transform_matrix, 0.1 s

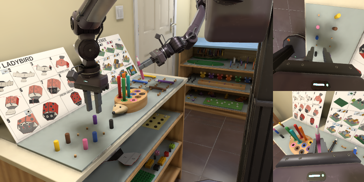R 438 -147 160, 79 40 -46, 45 -90 -1, 13. L 479 279 126, 0 0 -100, 98 -20 0, 30. Base. Camera 108 921 468, 30 -88 -36, -95 -30 -3
right matrix: 0.417 0.445 0.793 0.438 0.199 -0.895 0.398 -0.147 0.887 -0.008 -0.462 0.160; gripper: 0.013
left matrix: 0.201 0.980 -0.003 0.479 0.980 -0.201 -0.005 0.279 -0.005 -0.002 -1.000 0.126; gripper: 0.030
base: 0.000 0.000 0.000

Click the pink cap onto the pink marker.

right matrix: 0.394 0.453 0.800 0.437 0.201 -0.891 0.406 -0.144 0.897 0.001 -0.442 0.161; gripper: 0.000
left matrix: 0.200 0.980 0.001 0.483 0.980 -0.200 -0.001 0.323 -0.001 0.001 -1.000 0.097
